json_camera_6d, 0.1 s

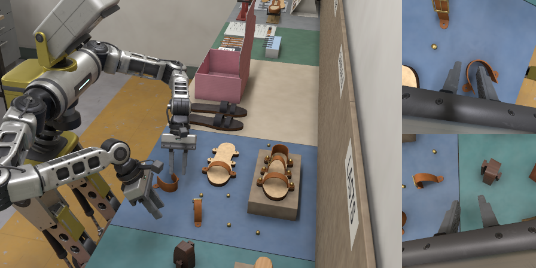R -116 203 1246, 48 76 44, -5 52 -85, 33. L -77 120 1508, -5 100 7, -100 -6 5, 28. Base. Camera 965, 2 -85 -53
{"right": {"position": [-0.116, 0.203, 1.246], "rotation": [0.878, -0.383, -0.285, -0.047, 0.525, -0.850], "gripper": 0.033}, "left": {"position": [-0.077, 0.120, 1.508], "rotation": [-0.050, 0.066, -0.997, -0.997, -0.058, 0.046], "gripper": 0.028}, "base": [0.000, 0.000, 0.000]}

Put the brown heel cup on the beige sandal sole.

{"right": {"position": [-0.116, 0.203, 1.246], "rotation": [0.878, -0.383, -0.285, -0.047, 0.525, -0.850], "gripper": 0.033}, "left": {"position": [-0.080, 0.127, 1.509], "rotation": [-0.107, 0.056, -0.993, -0.991, -0.092, 0.101], "gripper": 0.028}, "base": [0.000, 0.000, 0.000]}
